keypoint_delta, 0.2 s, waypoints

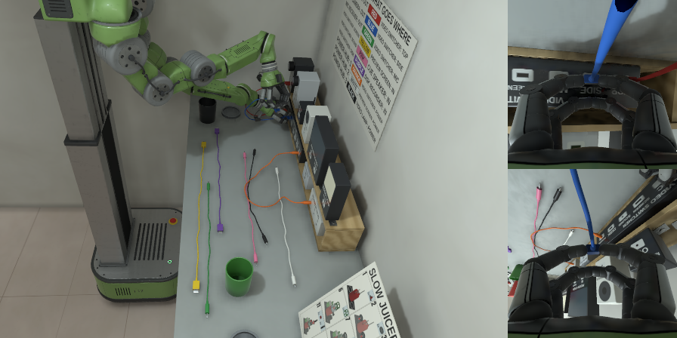R 172 872 1309, 29 88 -37, 78 0 62, 14, tips 18 -13 130, 18 17 131, -18 4 131, -18 -5 131. L 248 1017 1483, 88 44 16, -19 3 98, 14, tips 19 14 130, 18 -17 130, -18 -5 130, -18 5 130. Base. Camera 1070, 6 68 73, 100 -9 0

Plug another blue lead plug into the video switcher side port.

R503501501510501509488501492t500517489i500474483m500475479r500526479 L499499501501498496499498505t500501500i500500500 B500500500
